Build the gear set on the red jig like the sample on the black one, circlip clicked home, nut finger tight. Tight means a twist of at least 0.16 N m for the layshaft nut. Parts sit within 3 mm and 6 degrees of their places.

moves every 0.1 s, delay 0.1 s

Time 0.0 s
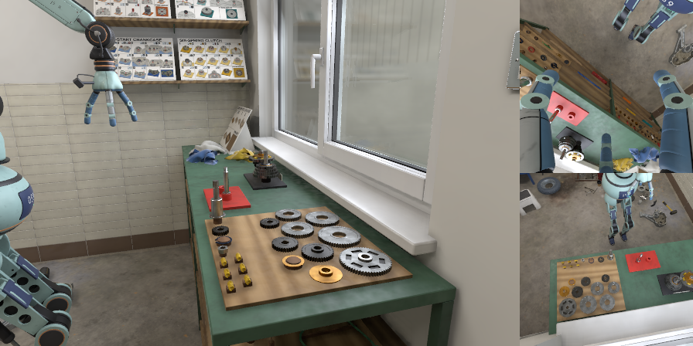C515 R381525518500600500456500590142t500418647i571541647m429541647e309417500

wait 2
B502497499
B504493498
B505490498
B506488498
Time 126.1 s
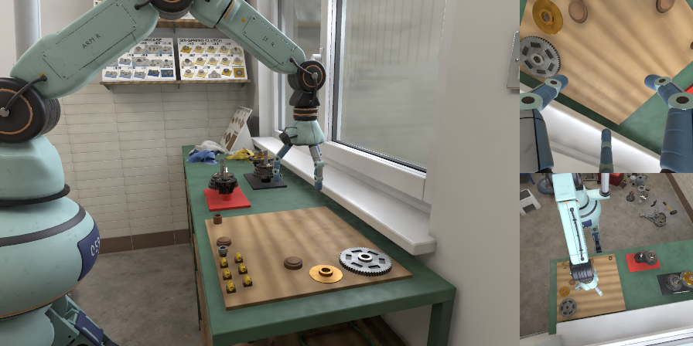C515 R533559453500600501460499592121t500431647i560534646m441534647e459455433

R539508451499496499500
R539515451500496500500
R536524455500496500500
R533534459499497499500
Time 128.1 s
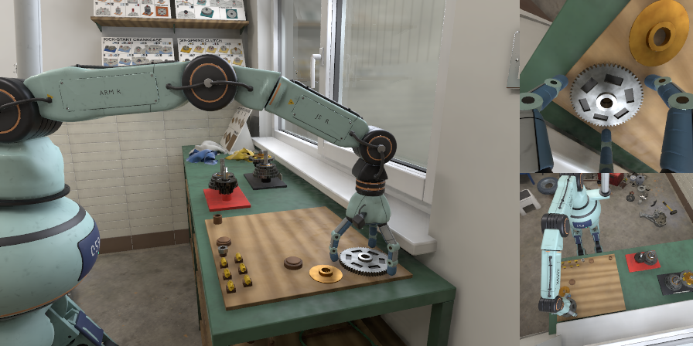C515 R559596421500600500448500585121t500431647i560534646m441534647e478500418

hold
hold
R500501500t500513500i489494500m510494500
R500502500
Rt500511500i488494501m510494500
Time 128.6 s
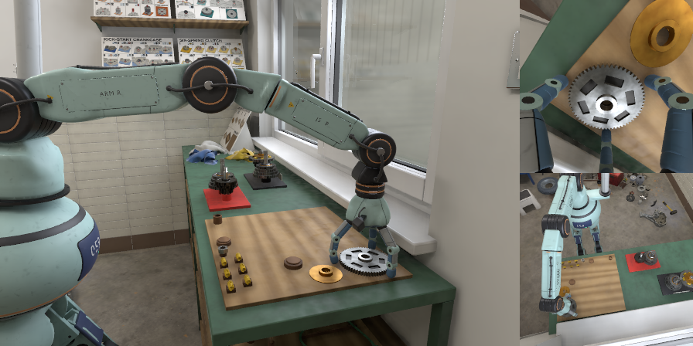C515 R558596421500600500448500585111t500438647i556532646m445532647e478501418

Rt500501501i492496501m507496501
Rt500517500i473484498m527485498
Rt500533496i456475490m544475490
Rt500538494i452472486m549472486
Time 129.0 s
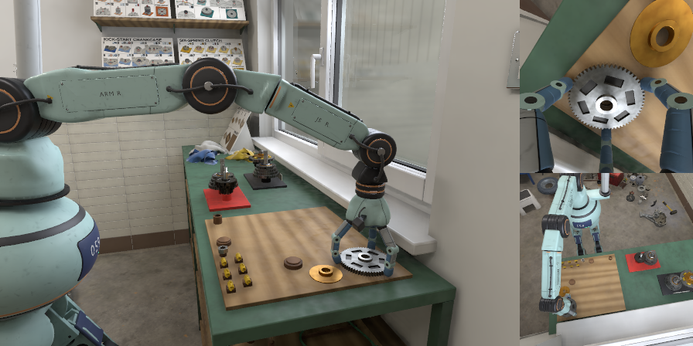C515 R558596421500600500448500585105t500439647i552530646m448530647e478501418

hold
Ri453473487m547471486
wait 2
R501501500
R501496500
R501488500
R500473501
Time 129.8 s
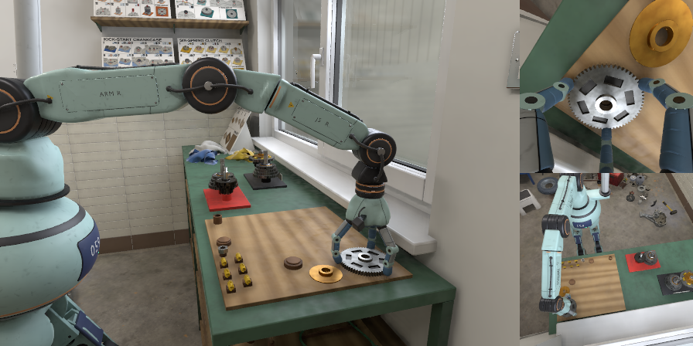C515 R558596421500600500448500585103t500440647i551529646m448530647e478499418

R497460503
R492448510
R486444518500501500500
R478449527500502501500m547470486
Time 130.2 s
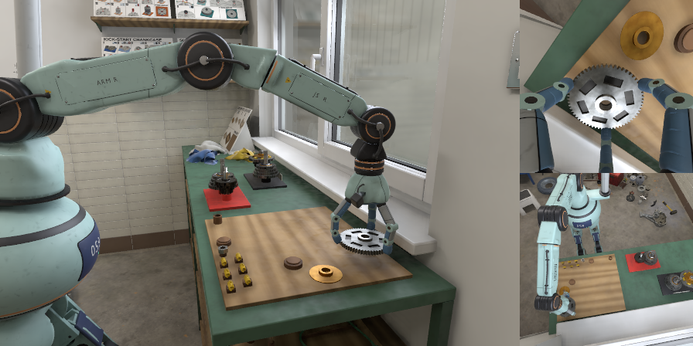C515 R557581423500600500448500585103t500440647i551529646m448530647e475487419

R471458535500504501500
R466469542500505501500
R463478546500506501500
R463487548500506500500
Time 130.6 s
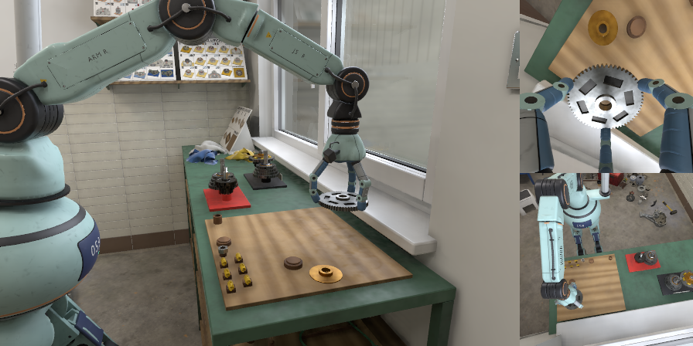C515 R545563437500600500453500588103t500440647i550529646m447529647e466465426

R462492549500505500500
R461495549501505501500t500538494i455472487
R462497548501506501500
R461498548500506501500
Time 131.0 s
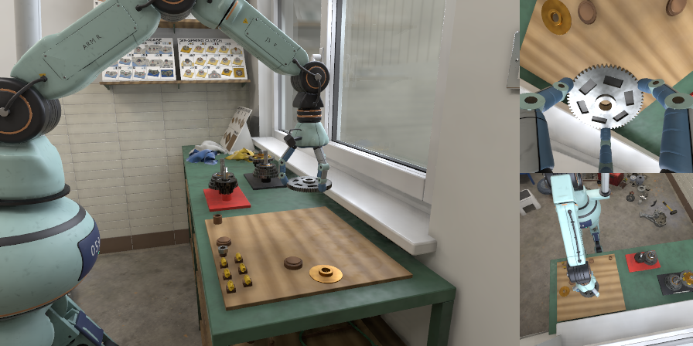C515 R528560458501600500460500592103t500440647i550529647m447529647e456453435

R461498549500505501500
R463498548501505500500
R462498548501506501500
R462498548500506501500
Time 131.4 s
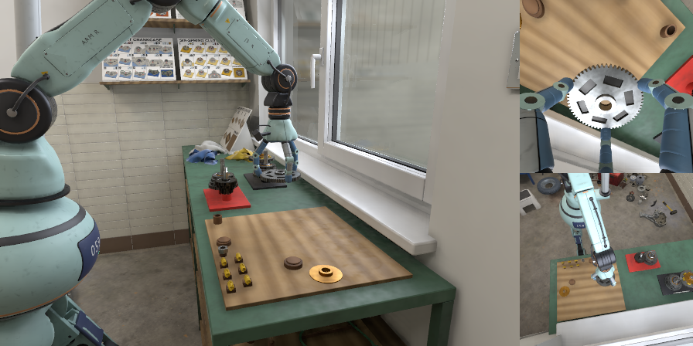C515 R509560482501600500470500595103t500439647i551529647m447529647e446447447

R462498547500505500500
R462498548501505500500
R462497548501505501500
R463497548500505501500
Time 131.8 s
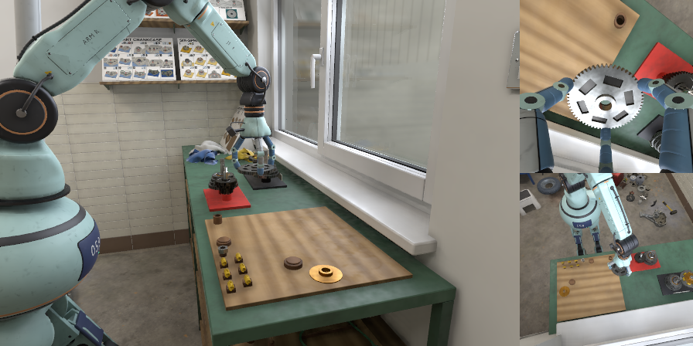C515 R491560502500600500478500597103t500439647i551529647m447529647e438446456

R463498548500505500500
R463498545501505500500i456472487m547470486
R465498542501504501500
R474498533
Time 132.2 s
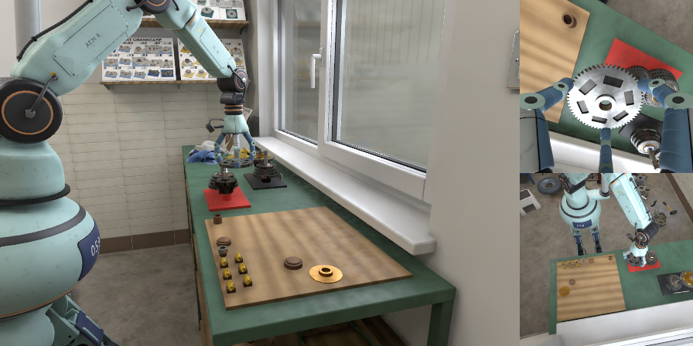C515 R477560520501600499485501599103t500439647i551529647m447529647e433447464

R482498523
R491498511
hold
hold
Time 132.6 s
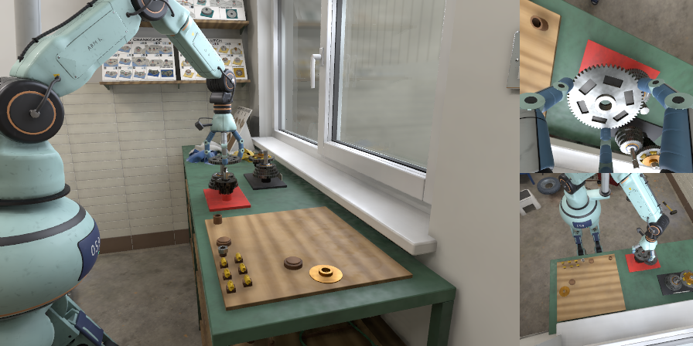C515 R468560531500600500486500599103t500439647i551529647m447529647e430449469

hold
R500506500
R500515500500499500500
R500518500
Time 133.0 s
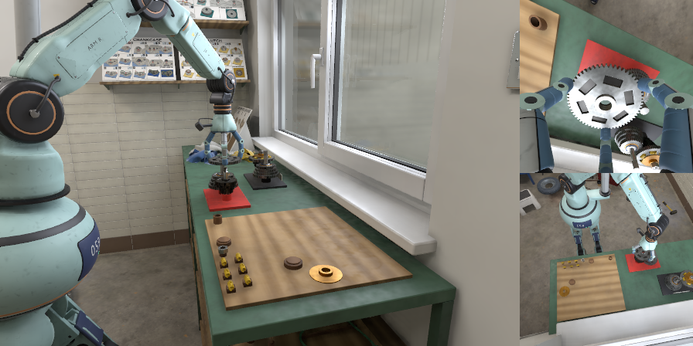C515 R468563531500600500486500599103t500439647i551528647m447529647e431451470

R500515500
R500511500
R500508499i457472487m547469486
R500508499
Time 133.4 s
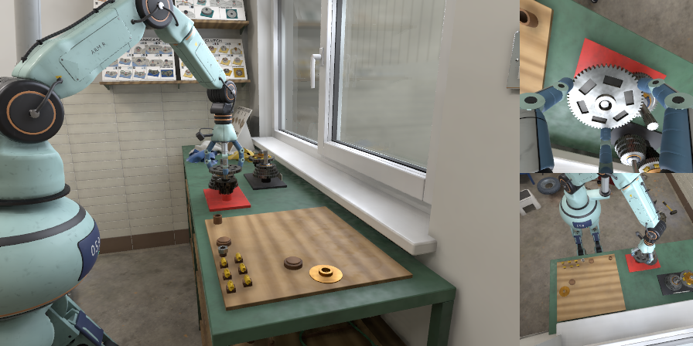C515 R468569531500600500485500599103t500439647i551528647m447529647e432453472

R500512500
R500511500
R500507500
R499502500
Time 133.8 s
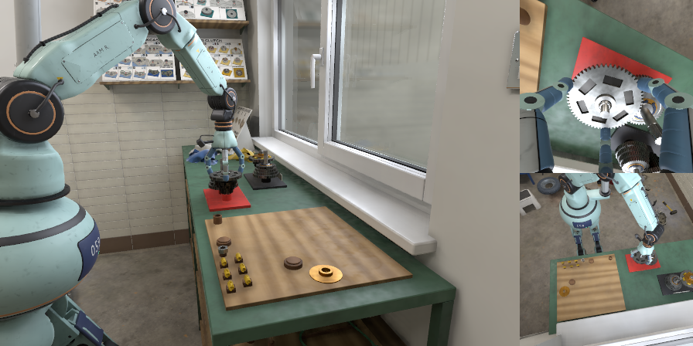C515 R468575531500600500485500599103t500439647i551528647m447529647e433456474

hold
hold
R500501500500499500500t499537495i462475491m543472489
Rt499525498i470480496m534477495
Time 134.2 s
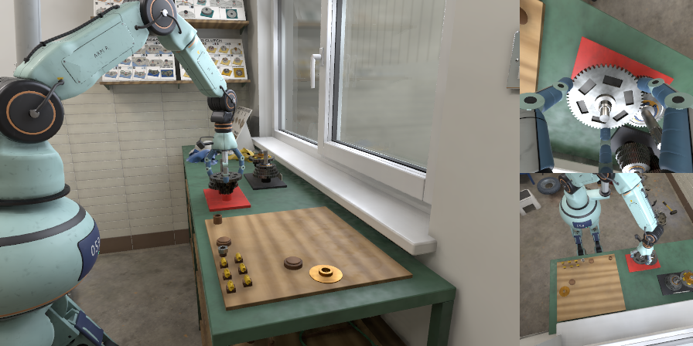C515 R468576531500600500485500599103t500439647i551528647m447528647e433457474

Rt499509503i485490503m519488503
Rt500491503i503502504m495503504
Rt500483500i518512500m485511500
Rt500483498i517512498
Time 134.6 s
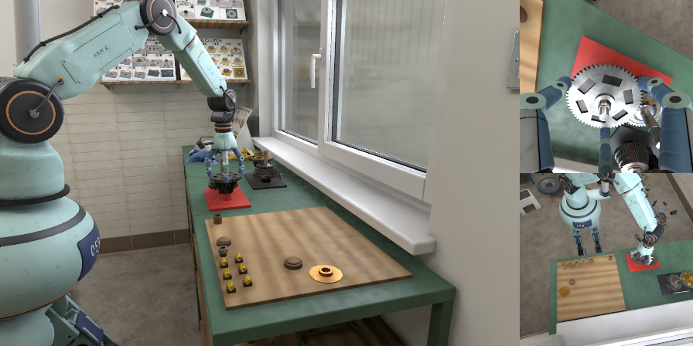C515 R468575531500600500484500599110t500434649i553529650m445530650e433457474

Rt500489498i514510497m487509497
Rt500495499
Ri503502499
hold
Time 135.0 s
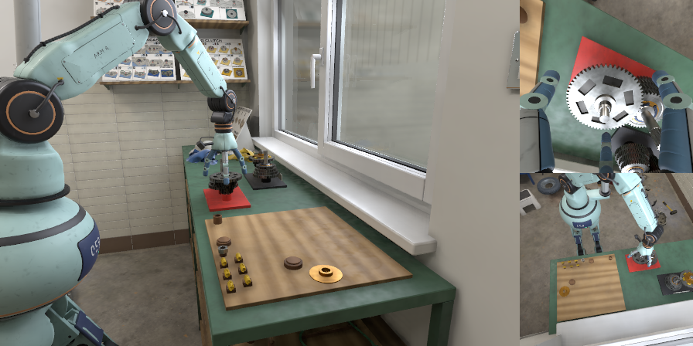C515 R468576531500600500484500599142t500418647i570541647m429540647e433457474

R500497500t500505500i495497500m505497500
R500487500t500513500i490494500m510494500
R500475499
R500466496t500509499i492495499m508496499
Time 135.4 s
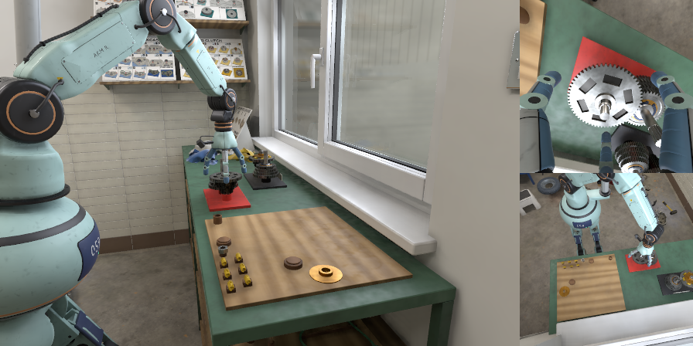C515 R468572531500600500484500599130t500427647i563536647m437536648e432454472

R500464491500501500500t500506499i491495499m509495499
R502475475500503500500t500505500i491495500m509495500
R504489459500507500500t500506500i490494500m510494500
R505497447500512500500t500507500i489494500m510494500
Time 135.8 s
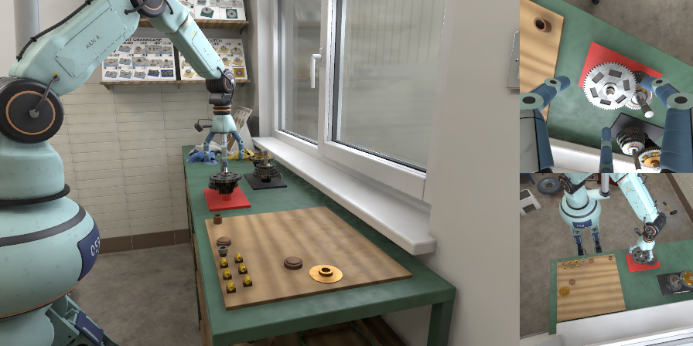C515 R469560526500600500486500599111t500435646i554531647m446531647e430446466

R505499440499517500500t500508500i490494500m510494500
R504500438499519501500t500508500i490494499m510494500
R505500438499520501500t500508500i490494495m510494496
R505500439499520500500t500508500i490494491m510494492
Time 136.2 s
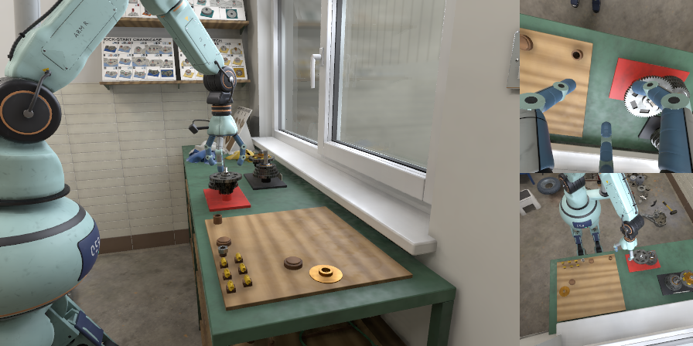C515 R471559500500600501510499600086t500444646i542524646m457524647e429437452

R505500437499521500500t500508500i488493487m511494487
R505500437499521500500t500512495i490494491m510494490
R505500437499520500500t500512492i491495495m509495494
R505500439499520500500t500512489i497498498m503498497
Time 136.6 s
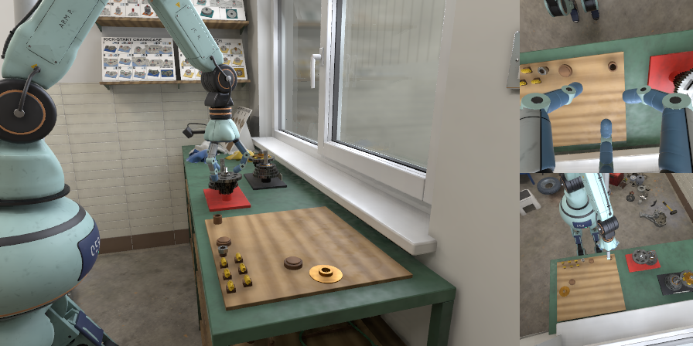C515 R474559470500600501543499590053t500458644i526515634m473515634e428429436

R505500438499521500500t500512490i497498499m504498499
R505500438499520500500t500509494
R506500437499520500500t500506499i497499499m503499499
R506502437499521500500t500503501i488493493m512493493
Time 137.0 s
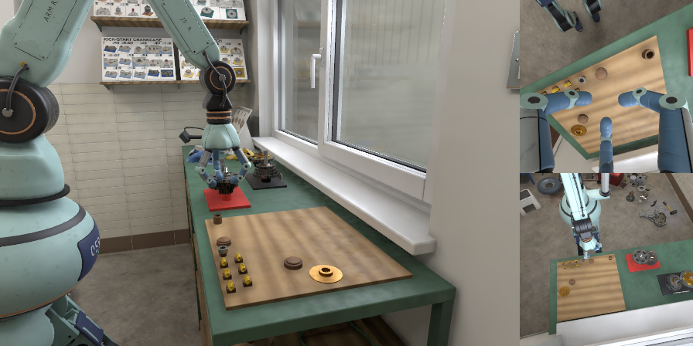C515 R477559446500600501566499575039t500471633i523513632m477513633e427427428

R506505439499520500500t500496501i500500501m500500501
R505511440499520500500t500498499i503502502m498501502
R505518440499520500500t500502498
R505527446499520500500t500504499
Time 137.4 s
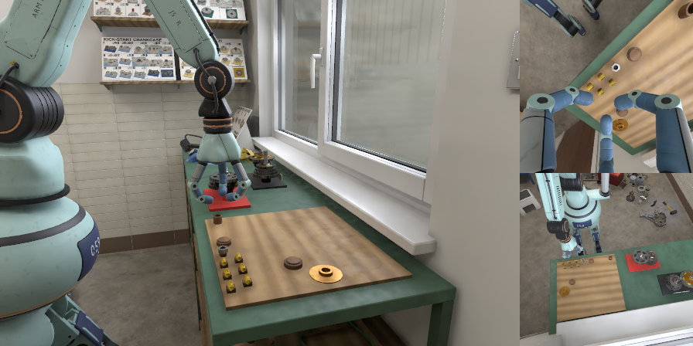C515 R480562419500600501586499551034t500470634i520511632m480511632e430427418

R505536452499519500500
R504545465498516500500
R504549476498513500500
R502542487499508500500
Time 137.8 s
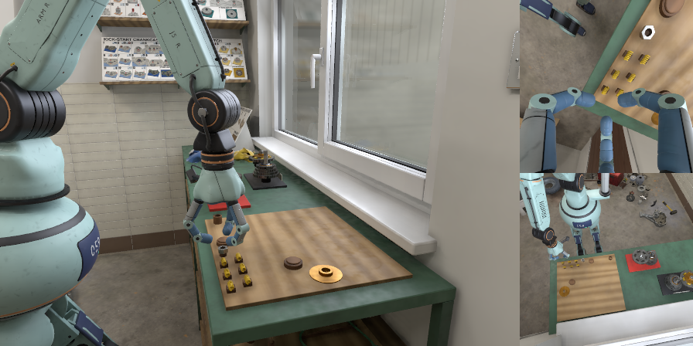C515 R482580397500600500597500523035t500474633i522513633m478513633e447440407

R501529496
R500516500499503499500
R500505500500505499500
R500500500500504500500
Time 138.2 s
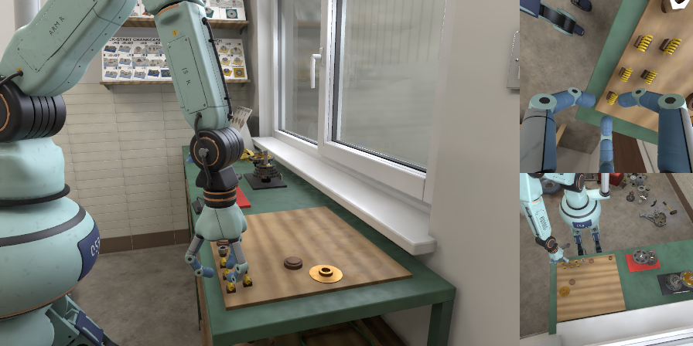C515 R482590395500600500599500516035t500474633i522513633m478513633e453446405

R500500500
hold
hold
R501509501
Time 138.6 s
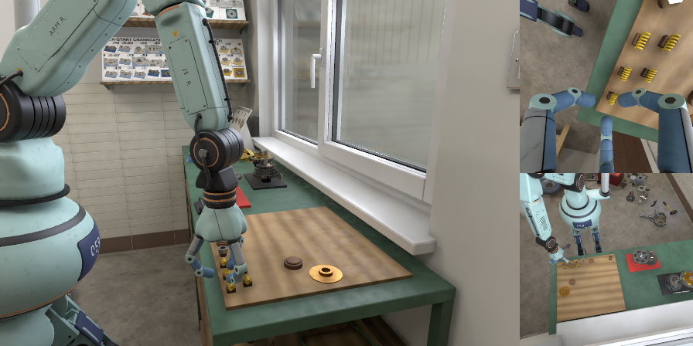C515 R482590395500600500599500513035t500474633i522513633m478513633e453446405

R501517501
R500517500
R500511500
R500505500
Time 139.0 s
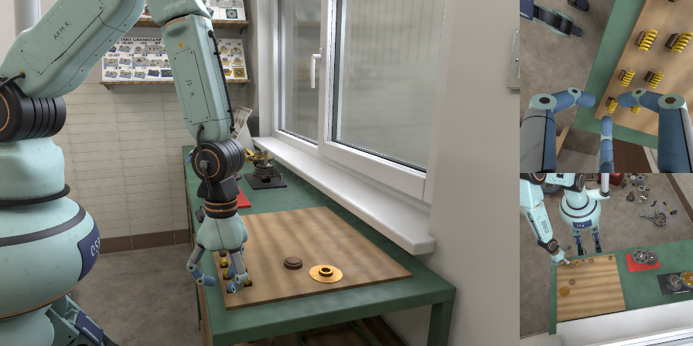C515 R482596395499600500599501513035t500474633i522513633m478513633e456450404

hold
hold
R500501500t500506500i496497500m504497500
hold
R500501500i496497500m505497500
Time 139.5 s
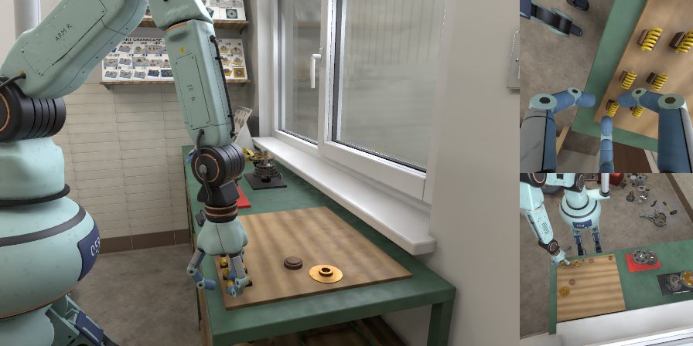C515 R482597395500600500599500513031t500477633i521512633m480511633e457451404

Rt500503500i495498500m505498500
Rt500503500i499500500m501500500
Rt500503500
Rt500504500
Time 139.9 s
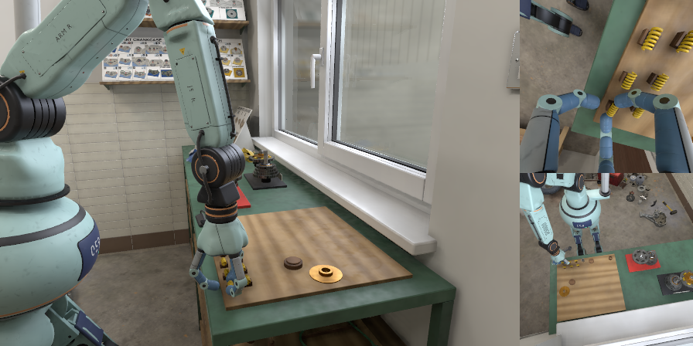C515 R482597395500600500599500513024t500482633i519510633m482510633e457451404

Rt500504499
Rt500504499
Rt500504500
R500497500t500503500
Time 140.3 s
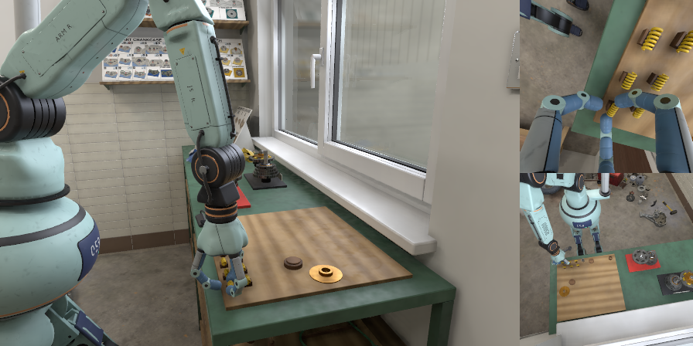C515 R482597395500600500599500513021t500487632i519511633m482510633e458451404

R500491500t500503500
R500480501t500504500
R499469503
R498457510t500504500
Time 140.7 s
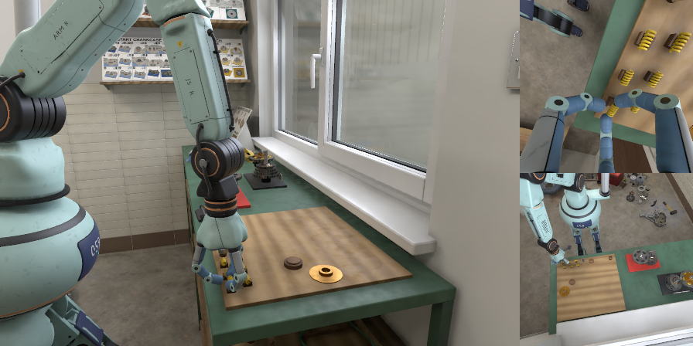C515 R482591395500600500599500513018t500491632i519511633m482510633e452445406

R497449520500499500500t500504500
R495453533500498500500t500500499i496498498m504499498
R492460544500497501500t500501497i494497496m506497496
R491471552501497501500t500502497i492496495m509496495
